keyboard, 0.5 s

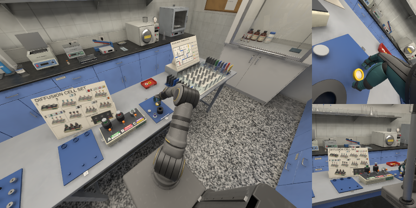R 11 668 638, 0 100 0, -62 0 79, 49, tips 13 7 105, 18 69 105, 3 69 105. Base. Camera 697, 0 73 68, 100 0 0

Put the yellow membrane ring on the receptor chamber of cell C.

> f3 x16 thumb 0 4 0 index 0 -7 0 middle 0 -7 0
